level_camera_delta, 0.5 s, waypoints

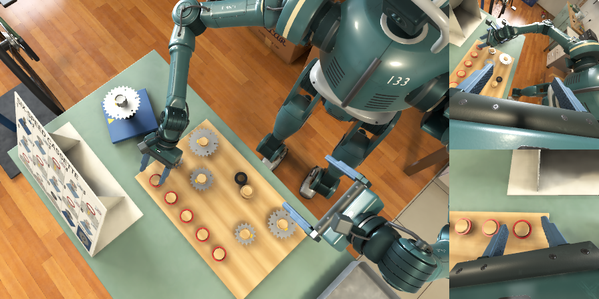R -204 1019 269, -38 75 -54, -83 -1 56, 62. L 174 635 147, -49 53 70, 66 -30 69, 110. Base. Camera 1084, 2 95 32, 100 -2 0

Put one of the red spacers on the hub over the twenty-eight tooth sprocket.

R505521489 L500501500 B499500500
